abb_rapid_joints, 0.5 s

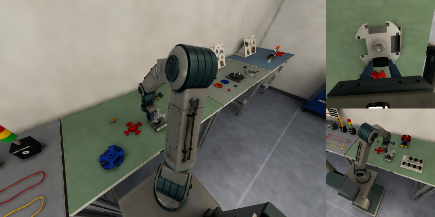R joints 59 16 46 122 -16 48 87, 437 -126 94, 1 0 -100, -100 0 -1, 43. Torso joints 467. Base. Camera -11 101 633, 58 -44 -69, -60 -80 0
MoveAbsJ [58.9,16.3,46.0,121.6,-15.9,47.5,86.6], vmax, fine, tool0;
g_MoveTo 43.2;
Set_torso [467.0];
Set_base [0.0,0.0,0.0];

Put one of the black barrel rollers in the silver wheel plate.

MoveAbsJ [58.9,16.4,46.0,121.5,-15.9,47.6,86.5], vmax, fine, tool0;
g_MoveTo 54.2;
